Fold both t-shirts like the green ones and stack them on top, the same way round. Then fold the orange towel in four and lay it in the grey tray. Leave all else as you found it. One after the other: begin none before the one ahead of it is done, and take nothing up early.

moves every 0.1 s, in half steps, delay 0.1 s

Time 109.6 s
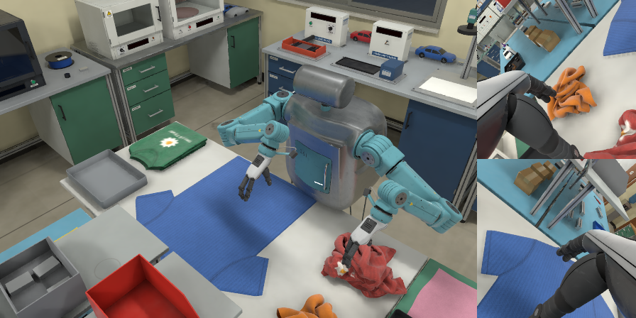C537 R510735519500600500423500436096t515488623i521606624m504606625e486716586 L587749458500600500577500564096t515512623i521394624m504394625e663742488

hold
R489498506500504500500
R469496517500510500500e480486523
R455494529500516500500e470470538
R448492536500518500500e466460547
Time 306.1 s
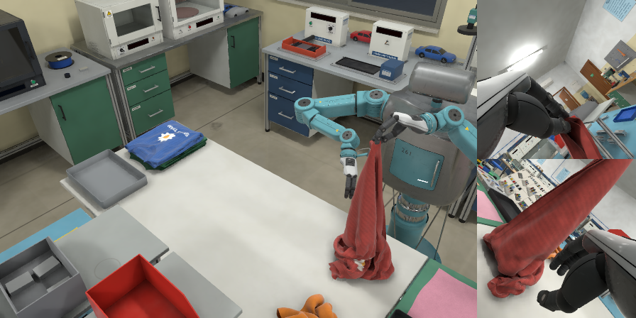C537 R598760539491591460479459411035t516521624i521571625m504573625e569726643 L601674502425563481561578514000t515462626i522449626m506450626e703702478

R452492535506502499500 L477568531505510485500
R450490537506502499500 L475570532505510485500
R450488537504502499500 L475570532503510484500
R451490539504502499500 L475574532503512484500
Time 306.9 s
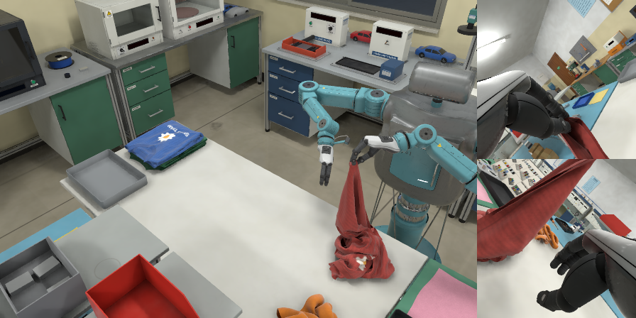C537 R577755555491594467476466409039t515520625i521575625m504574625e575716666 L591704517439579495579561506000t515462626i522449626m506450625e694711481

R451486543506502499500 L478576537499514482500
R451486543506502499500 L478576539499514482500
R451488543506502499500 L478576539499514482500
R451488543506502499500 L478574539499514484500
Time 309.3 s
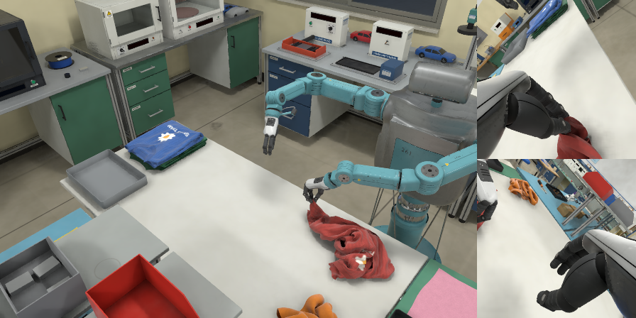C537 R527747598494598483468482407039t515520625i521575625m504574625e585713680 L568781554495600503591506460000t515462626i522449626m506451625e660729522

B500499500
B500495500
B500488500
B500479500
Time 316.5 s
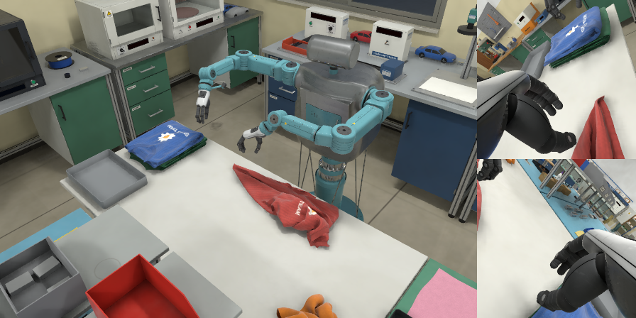C537 R450750671496599485471485406039t515520625i521575625m504574625e500713758 L507760616489599502598511486040t515481625i521425625m504425626e595719573

R513510492502496498500 L581476438500478498500
R516512490502496498500 L585480437500478498500e577484451
R518514489504496499500 L585482437501476496500e580482456
R518514487504496499500 L585486439501476496500e581488462
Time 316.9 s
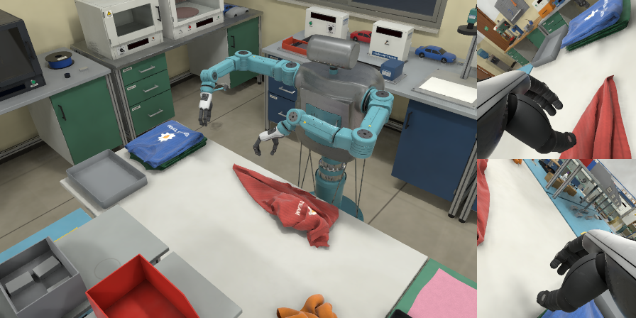C537 R454753669497599488473487404039t515520625i521575625m504574625e500713757 L524754602489599500599511503040t515481625i521425625m504425626e611717561

R518514487502496498500 L584492441501476496500e582494469
R523516483502496500500 L582498442498480498500e583496475
R525518482502496500500 L580500446498482498500e586498479
R528520478504494499500 L577504450500484498500e585500485
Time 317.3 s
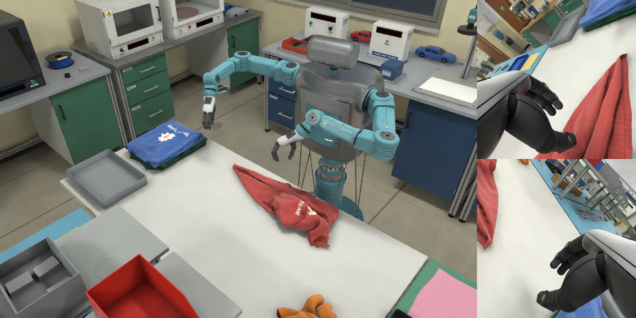C537 R458756666497599490476490403039t515520625i521575625m504574625e499714756 L542753590490600499598510519040t515481625i521425625m504425626e629715554

R530522474504494499500 L575508451500486498500
R535524471502496498500 L572512455500488498500
R537524470502496500500 L569512458500488498500
R537526471502496500500 L565514460500488498500
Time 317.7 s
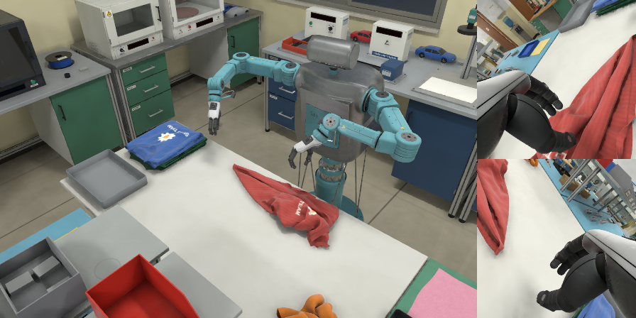C537 R465761660499600492480492402039t515520625i521575625m504574625e497715754 L558755580491600498595509529040t515481625i521425625m504425626e648716552

R535526471502496498500 L563516461500490498500
R535524471502496498500 L558518467500490498500
R533524473502496500500 L553516470500490500500
R530522474502496500500 L549516473500492500500
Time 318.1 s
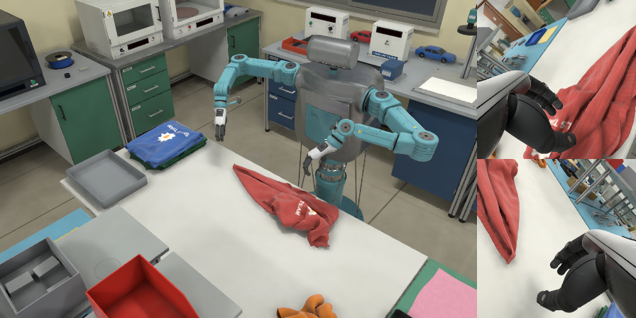C537 R473767654499600494483494402039t515520625i521575625m504574625e495716751 L572758572492600497593509537040t515481625i521425625m504425626e665717554

R526518478 L540514478500494500500
R516510486500498500500 L524510488
hold
hold
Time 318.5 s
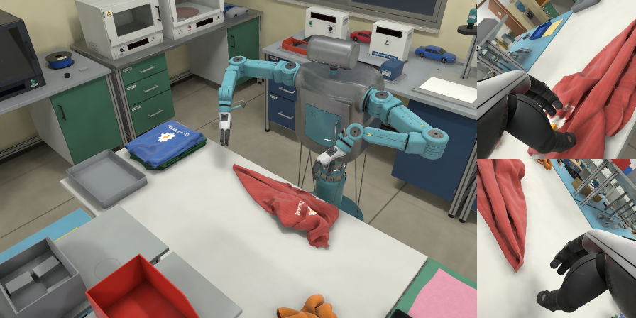C537 R477770651499600495484495401039t515520625i521575625m504574625e494718748 L579760569491600497591509540040t515481625i521425625m504425626e675718558

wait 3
R500500500
hold
hold
R508502491500504498500t500498500i500501500m500501500 L498504502500506498500t500498500m500501500
R513506482500506498500 L497508506500514498500t500493499i500504500m500503499
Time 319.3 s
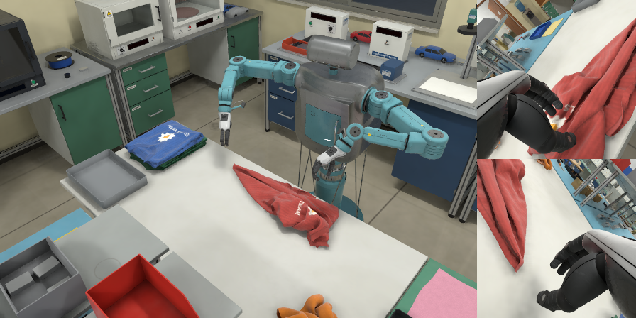C537 R477770651499600495484495401039t515520625i521575625m504574625e494718748 L579760569492600497591509540040t515481625i521425625m504425626e675717558

R516512476502508500500 L497512508500522498500t500498500i500502500m500502500
R518514475502510500500 L497516508498526498500t500495499i500503500m500502500
R519516473502512498500e488502474 L496520510501528496500t500502500i500500501e500498500
R519518473502514498500 L496524512501530496500i500500501e496498499
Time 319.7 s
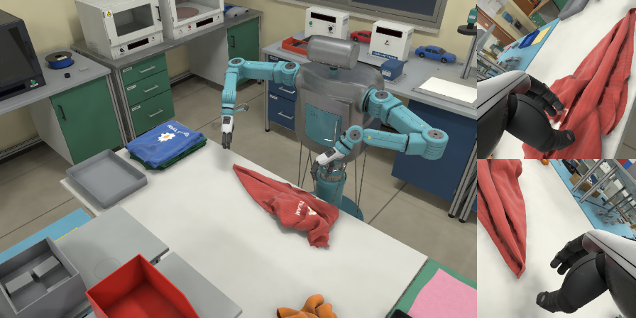C537 R480772646499600496479496402042t515518625i521575625m504575625e492719744 L578763570493600498596507527034t515477624i521428625m504428625e675718558

R519520473502514500500 L494526509500532498500i500499500
R516524474502514500500 L494532509501534496500m500499500
R514526474502514498500 L494536509501534496500
R514528478502516498500 L494538511501534496500
